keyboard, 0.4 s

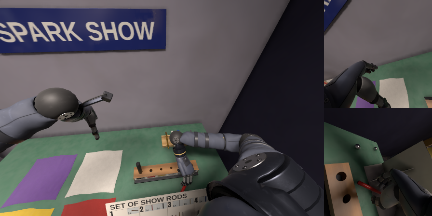R 112 654 210, -21 96 -20, 65 -2 -76, 28, tips 15 25 125, 21 69 125, 4 68 126, -12 69 122, -27 71 110. L -277 347 294, 0 100 0, 50 0 -86, 96, tips 15 12 123, 21 -106 124, 4 -106 125, -13 -107 122, -28 -104 102. Base. Head -30 40. Camera 1551, 0 64 77, 100 0 0

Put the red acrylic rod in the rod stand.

R> d24 r4 w7 q11 j1
